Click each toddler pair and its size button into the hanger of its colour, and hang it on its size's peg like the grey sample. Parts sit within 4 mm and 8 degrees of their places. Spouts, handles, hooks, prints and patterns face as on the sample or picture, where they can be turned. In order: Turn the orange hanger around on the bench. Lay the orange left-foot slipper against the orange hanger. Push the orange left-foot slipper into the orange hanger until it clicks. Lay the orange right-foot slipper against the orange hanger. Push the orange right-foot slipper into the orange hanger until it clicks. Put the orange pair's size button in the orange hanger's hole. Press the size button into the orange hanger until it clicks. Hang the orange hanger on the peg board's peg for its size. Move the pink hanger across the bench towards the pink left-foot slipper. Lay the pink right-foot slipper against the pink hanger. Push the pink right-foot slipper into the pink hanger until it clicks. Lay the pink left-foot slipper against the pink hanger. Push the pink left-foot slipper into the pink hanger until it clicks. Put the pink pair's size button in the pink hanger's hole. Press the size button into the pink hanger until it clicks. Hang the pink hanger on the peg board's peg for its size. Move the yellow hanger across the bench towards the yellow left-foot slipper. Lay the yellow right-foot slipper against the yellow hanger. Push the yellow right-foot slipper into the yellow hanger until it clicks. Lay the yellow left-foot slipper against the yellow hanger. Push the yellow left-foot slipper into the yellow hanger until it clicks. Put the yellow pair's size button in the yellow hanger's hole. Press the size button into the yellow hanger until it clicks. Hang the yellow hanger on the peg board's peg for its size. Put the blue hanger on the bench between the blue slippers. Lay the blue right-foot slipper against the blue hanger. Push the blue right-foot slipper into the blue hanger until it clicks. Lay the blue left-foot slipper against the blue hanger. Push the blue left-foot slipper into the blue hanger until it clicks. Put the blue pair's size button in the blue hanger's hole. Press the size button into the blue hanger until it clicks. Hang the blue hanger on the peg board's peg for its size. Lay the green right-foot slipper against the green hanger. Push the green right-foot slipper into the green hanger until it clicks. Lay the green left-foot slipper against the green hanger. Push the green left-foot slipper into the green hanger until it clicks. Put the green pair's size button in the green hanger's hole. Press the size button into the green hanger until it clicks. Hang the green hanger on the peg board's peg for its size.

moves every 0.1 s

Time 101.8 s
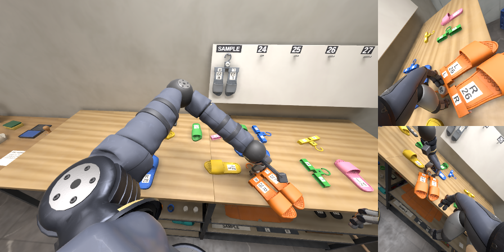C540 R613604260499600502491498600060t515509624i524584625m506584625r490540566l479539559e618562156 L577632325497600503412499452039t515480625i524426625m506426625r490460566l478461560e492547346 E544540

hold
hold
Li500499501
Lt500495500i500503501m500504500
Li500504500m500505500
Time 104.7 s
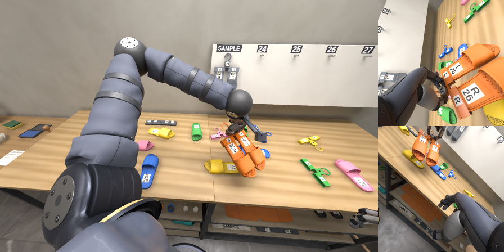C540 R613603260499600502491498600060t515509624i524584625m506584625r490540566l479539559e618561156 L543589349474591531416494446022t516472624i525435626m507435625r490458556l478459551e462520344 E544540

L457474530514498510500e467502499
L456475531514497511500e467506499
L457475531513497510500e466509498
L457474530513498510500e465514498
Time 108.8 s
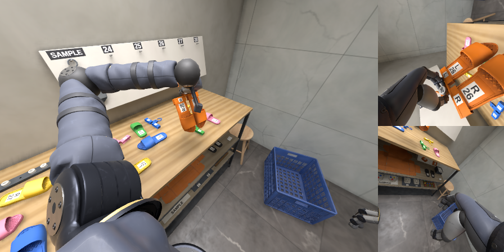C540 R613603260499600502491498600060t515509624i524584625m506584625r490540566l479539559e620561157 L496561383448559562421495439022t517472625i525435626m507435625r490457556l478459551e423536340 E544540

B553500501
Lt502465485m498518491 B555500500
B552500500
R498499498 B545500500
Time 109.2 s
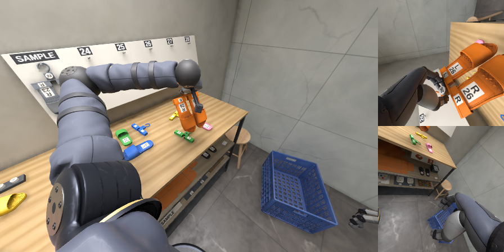C540 R612604260498600501491498600060t515509624i524584625m506584625r490540566l479539559e618561155 L495562383447558562422494438022t517472625i525435626m506435625r490457556l478459551e421535338 E544540

B533500500
B517500500
B504500505
B499500516
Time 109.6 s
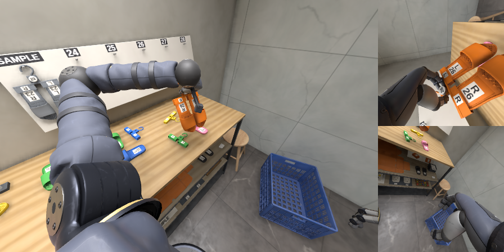C540 R612604260498600501491499600060t515509624i524584625m506584625r490540566l479539559e617561155 L495562383447558562422494438022t517472625i525435626m506435624r490457556l478459551e421535337 E544540

B499500526
L499500501 B500500524
R502501503500500500500
hold
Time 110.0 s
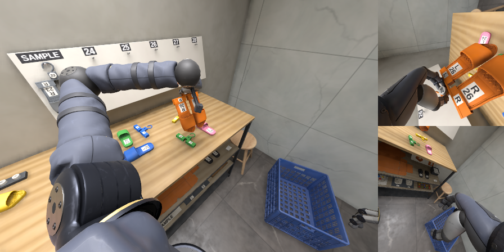C540 R613604260499600502491498600060t515509624i524584625m506584625r490540566l479539559e619561155 L495562383448559562421495438022t517472625i525435626m506435624r490457556l478459551e422536337 E544540

hold
hold
hold
hold
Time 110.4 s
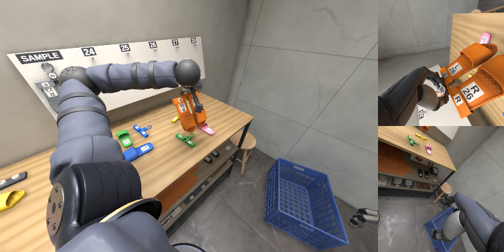C540 R613603260499600502491498600060t515509624i524584625m506584625r490540566l479539559e618561156 L495561383448558562421495438022t517472625i525435626m506435624r490457556l478459551e422536339 E544540

hold
hold
hold
hold
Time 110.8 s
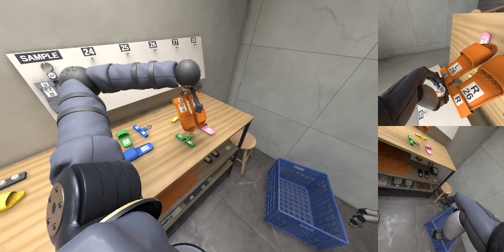C540 R613604260499600502491498600060t515509624i524584625m506584625r490540566l479539559e618561156 L495561383447558562421495438022t517472625i525435626m506435624r490457556l478459551e422536338 E544540

L496498508
L492495517501500501500
L487492526503500502500
L484490533504499502500
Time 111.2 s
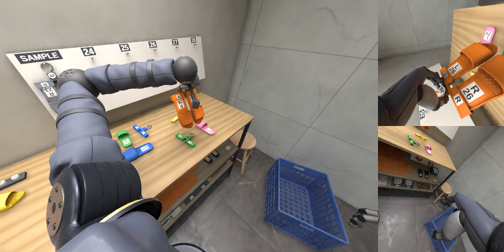C540 R613604260499600502491498600060t515509624i524584625m506584625r490540566l479539559e618561156 L492559390447556563422495438022t517472625i525435626m506435624r490457556l478459551e420538338 E544540

L480489541505499503500
L478487547506499504500
L476486550507499504500
L476486550508500504500
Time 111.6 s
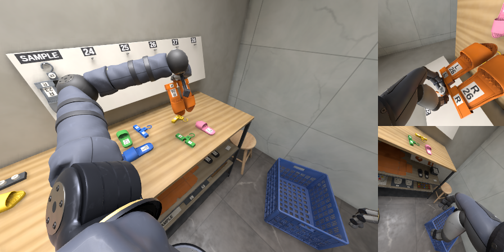C540 R613604260499600502491498600060t515509624i524584625m506584625r490540566l479539559e618561156 L483554409442548566423496436022t517472625i525435626m506435624r490457556l478459551e418541337 E544540

L476485550508500505500
L476485550508499505500
L477486550508499505500
L477486550508500505500
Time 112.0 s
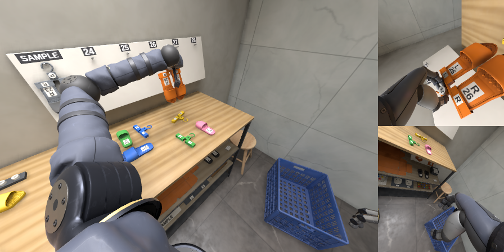C540 R613604260499600502491498600060t515509624i524584625m506584625r490540566l479539559e618561156 L472547432438536570424497435022t517472625i525435626m506435624r490457556l478459551e419541338 E544540

L477485549508500504500t501465485e511491505
L478486547507500504500
L481486541506500503500
L485489534504501502500
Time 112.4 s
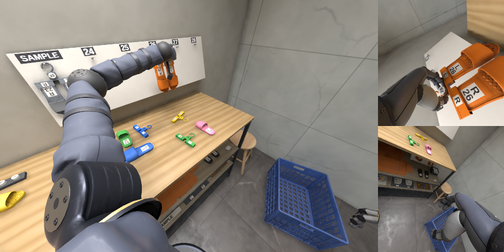C540 R613604260499600502491498600060t515509624i524584625m506584625r490540566l479539559e618561156 L462541452436526572425499434022t515472624i525435626m506435625r490457556l478459551e425538341 E544540

L489491525503501501500
L493495516502500501500
L497497507e505503503
L500498502
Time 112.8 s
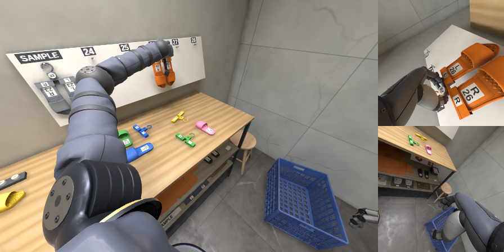C540 R613604260499600502491498600060t515509624i524584625m506584625r490540566l479539559e618561156 L458539460435523573425500434022t515472624i525435626m506435625r490457556l478459551e430537343 E544540

hold
L501499499501501500500
hold
hold
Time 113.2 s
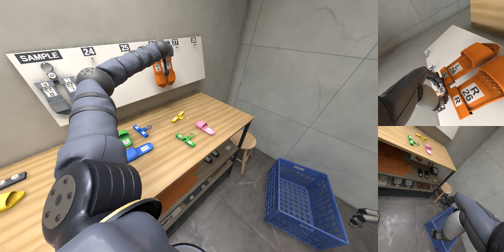C540 R613604260499600502491498600060t515509624i524584625m506584625r490540566l479539559e618561156 L459539460436522574425500434022t515472624i525435626m506435625r490457556l478459551e429538343 E544540

L495502506498500498500
L490504513497500497500
L488505516497500498500
L487506517498500499500
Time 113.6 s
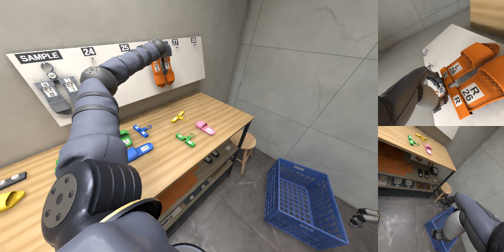C540 R613604260499600502491498600060t515509624i524584625m506584625r490540566l479539559e618561156 L455541465437527573425500434022t515472624i525435626m506435625r490457556l478459551e432537344 E544540

L488506514499500499500
L491506510
L495505506t504465485
L498505502
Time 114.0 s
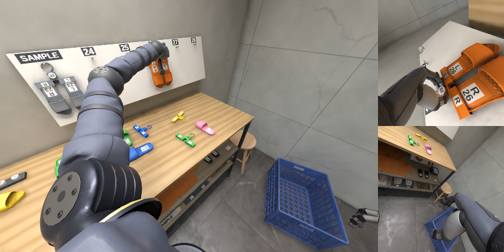C540 R613604260499600502491498600060t515509624i524584625m506584625r490540566l479539559e618561156 L451543469437528572425500434022t515472624i525435626m506435625r490457556l478459551e436538345 E544540

L499503500
hold
hold
hold
hold
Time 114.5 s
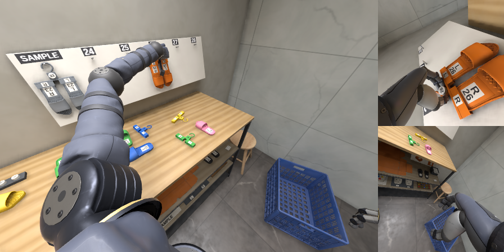C540 R613604260499600502491498600060t515509624i524584625m506584625r490540566l479539559e618561156 L451544470437528572425500434022t516472625i524435626m506435625r490457556l478459551e436538345 E544540

L500500500t502473490i497514495m500514494
L499500500t501491498i499505499m500505499
L499500500t500501500i500499500m500499500
Lt500502500i501498500m499498500
Lt500502500i500497500m500497500
Lt500503500i500496500m500496500
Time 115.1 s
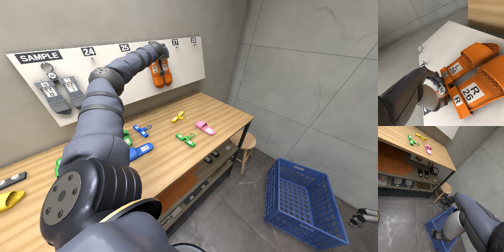C540 R613604260499600502491498600060t515509624i524584625m506584625r490540566l479539559e618561156 L451544470437528572425500434027t516475625i525433626m506433625r490457556l478459551e436538346 E544540

Lt499509499i500490499m500491500r500502504l500500503
Lt499510499i499492499m500493500r500501503l500501503
Lt499508499i499496499m500496500r500502507l501502506
L501500499t500501500r500501504l500501504
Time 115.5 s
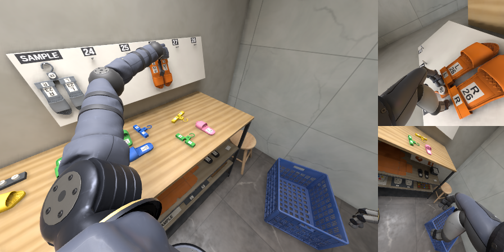C540 R613604260499600502491498600060t515509624i524584625m506584625r490540566l479539559e618561156 L451544470437528572425500434044t515484624i524424625m506426625r490459560l478460554e436538346 E544540

L505496494t500498501i500501501l500500503
L511492488r500500502l500500502
L518487480499500500500t500498500
L525485473498500500500t500499500r500500502e490493494
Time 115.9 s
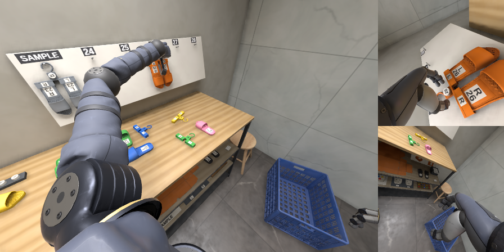C540 R613604260499600502491498600060t515509624i524584625m506584625r490540566l479539559e618561156 L455541465437528572425500434042t515482625i524425626m506425625r490460564l478460558e433538344 E544540

L533496468495501499500r500500502l500500501e492493495
L540510466491501499500
L543520467488502498500
L544525469487503498500l501501501
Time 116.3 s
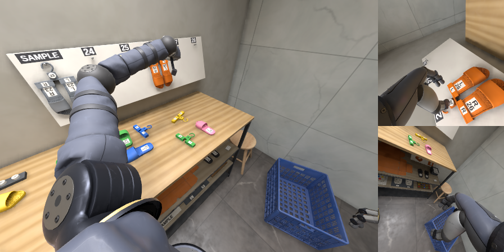C540 R613603260499600502491498600060t515509624i524584625m506584625r490540566l479539559e618561156 L472544450439537570423494436042t515482624i524425626m506425625r490460565l478460559e431536343 E544540

L544528469486503498500
L544527469485504497500e514492504
L543527469484505497500
L543526468484505497500
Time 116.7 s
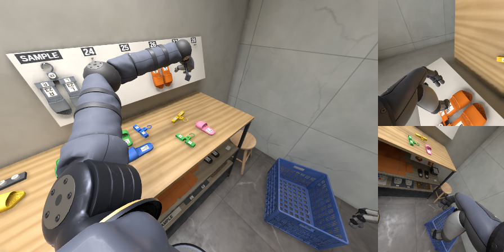C540 R613604260499600502491498600060t515509624i524584625m506584625r490540566l479539559e618561156 L491557437445554564419483444042t515482624i524425626m506425625r490460566l479461560e436534344 E544540

L543527469483506496500
L543527470483506496500
L543527469483507495500e519498505
L542527469483508495500e520499505
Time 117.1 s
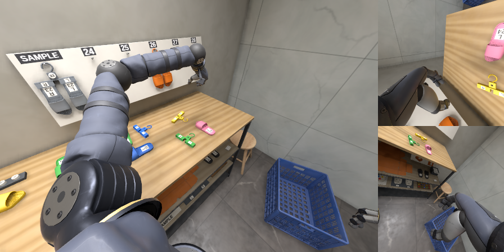C540 R613604260499600502491498600060t515509624i524584625m506584625r490540566l479539559e618561156 L508568424452569554414476455042t515482624i524425626m506425625r490460566l479461560e444533347 E544540

L542526469484508495500e519501504
L542527470484508494500
L542527470484509493500
L542528470485509493500
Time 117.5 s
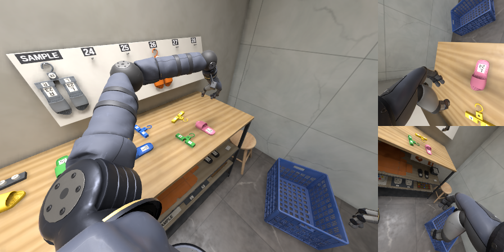C540 R613604260499600502491498600060t515509624i524584625m506584625r490540566l479539559e618561156 L527580410464584540407474473042t515482624i524425626m506425625r490460566l479461560e453535349 E544540

L542528470486509493500
L542528470486509493500e523511504
L543528470486509493500
L543527470488509493500
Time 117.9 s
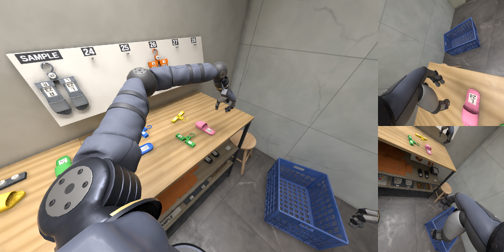C540 R613604260499600502491498600060t515509624i524584625m506584625r490540566l479539559e618561156 L548594394479595523402481493042t515482624i524425626m506425625r490460566l479461560e463541351 E544540

L542528469489509493500
L542528469489509492500
L541528470490508492500e526520499
L540527471492507493500e527518497
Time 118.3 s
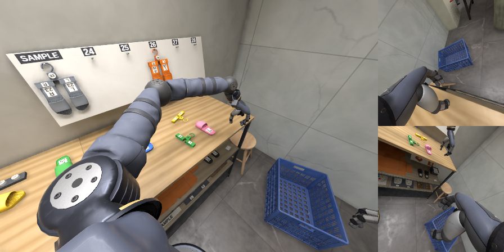C540 R613604260499600502491498600060t515509624i524584625m506584625r490540566l479539559e618561156 L567607380492599509401491508041t515482624i524425626m506425625r490460566l479461560e475550351 E544540

L536524474493506495500
L530520478495505496500
L522514484497503496500
L514510490498502497500
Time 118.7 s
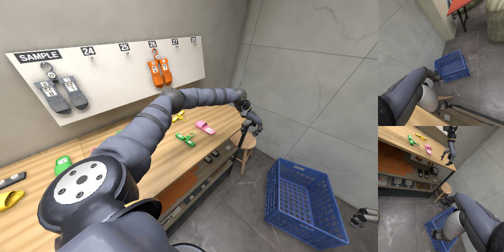C540 R613603260499600502491498600060t515509624i524584625m506584625r490540566l479539559e618561156 L581615370499600501401499516041t515482624i524425626m506425625r490460566l479461560e484557349 E544540

L507505495
hold
hold
hold
B500500502
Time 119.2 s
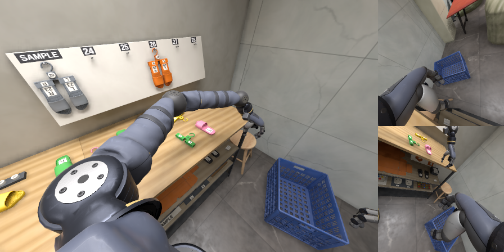C540 R613603260499600502491498600060t515509624i524584625m506584625r490540566l479539559e618561156 L583617369500600500401500517041t515482624i524425626m506425625r490460566l479461560e486558349 E544540

B500500507
B500500516
B500500525
L498500501 B500500533
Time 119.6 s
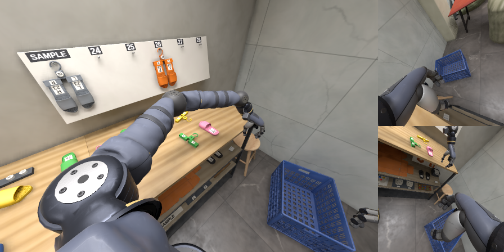C540 R613603260499600502491498600060t515509624i524584625m506584625r490540566l479539559e618561156 L583617369500600500401500517041t515482624i524425626m506425625r490460566l479461560e486558349 E544540

R499500501 B500500540
R499500501 B500500547
B500500554
L499500501 B500500560
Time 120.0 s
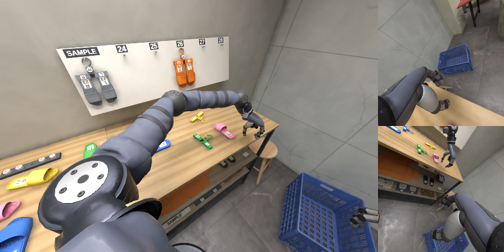C540 R613603260499600502491498600060t515509624i524584625m506584625r490540566l479539559e618561156 L582617369500600500401500517041t515482624i524425626m506425625r490460566l479461560e486558349 E544540

R499499501 B500500565
B500500570
B500500574
R500500500 L499499500500499500500 B500500578
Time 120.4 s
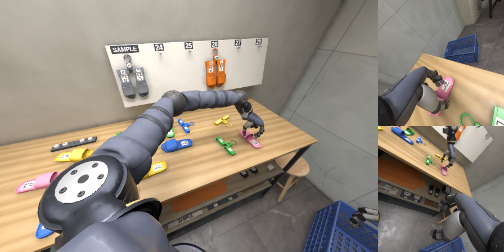C540 R613603261499600502491498600060t515509624i524584625m506584625r490540566l479539559e618561156 L582617369500600500401500517041t515482624i524425626m506425625r490460566l479461560e486558349 E544540

B500500580
B500500582
B500500582
B500500582
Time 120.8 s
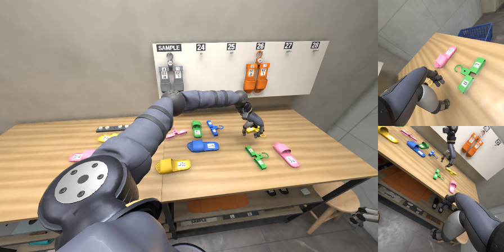C540 R613603261499600502491498600060t515509624i524584625m506584625r490540566l479539559e618561156 L582617369500600500401500516041t515482624i524425626m506425625r490460566l479461560e485558349 E544540

B500500581
B500500580
B500500577
B500500574
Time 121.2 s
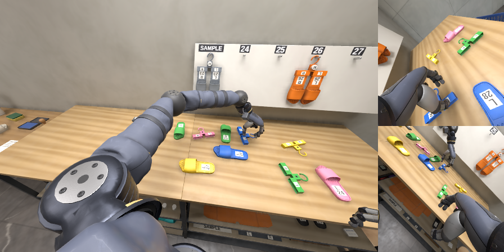C540 R613603261499600502491498600060t515509624i524584625m506584625r490540566l479539559e620561160 L582617369500600500401500516041t515482624i524425626m506425625r490460566l479461560e482558348 E544540

B500500569
L500500499 B500500564
B500500558
B500500552
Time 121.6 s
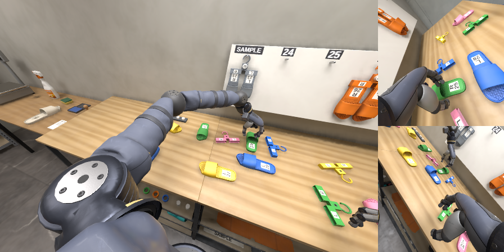C540 R613603261499600502491498600060t515509624i524584625m506584625r490540566l479539559e619561156 L582617369500600500401500516041t515482624i524425626m506425625r490460566l479461560e485558349 E544540

B500500546
R500500499 L501500499 B500500538
B500500530
L501499499500501500500 B500500522
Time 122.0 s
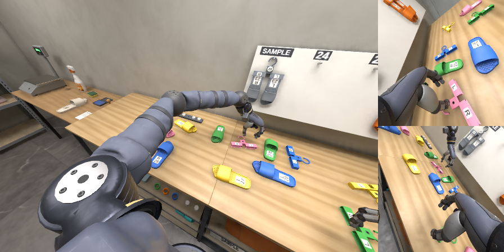C540 R613603260499600502491498600060t515509624i524584625m506584625r490540566l479539559e619561156 L583617369500600500401500516041t515482624i524425626m506425625r490460566l479461560e486558348 E544540

L501499499 B500500515
R501500498
L501500499
hold
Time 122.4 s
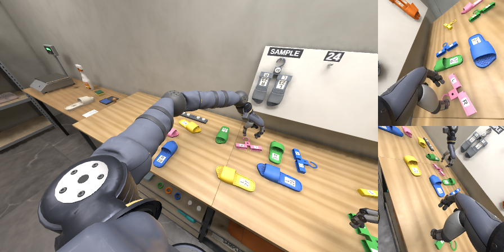C540 R613603260499600502491498600060t515509624i524584625m506584625r490540566l479539559e618561156 L583617369500600500401500517041t515482624i524425626m506425625r490460566l479461560e486558348 E544540

hold
hold
hold
L499510500
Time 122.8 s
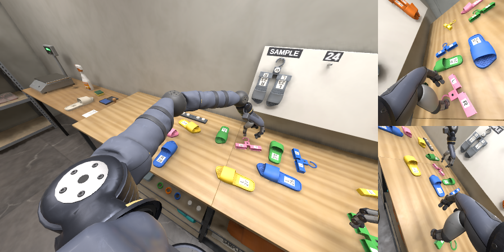C540 R613603260499600502491498600060t515509624i524584625m506584625r490540566l479539559e618561156 L583617369500600500401500517041t515482624i524425626m506425625r490460566l479461560e486558348 E544540

L499521501
L499528501
L500529501
L500523500
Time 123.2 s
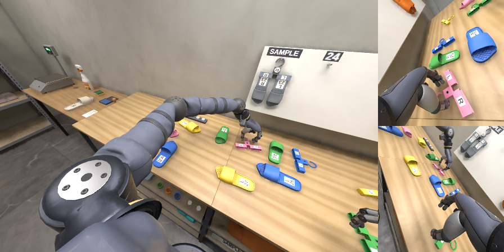C540 R613603260499600502491498600060t515509624i524584625m506584625r490540566l479539559e618561156 L582626369500600500401500517041t515482624i524425626m506425625r490460566l479461560e487564348 E544540

L500514500
L499506500
L499502500
hold
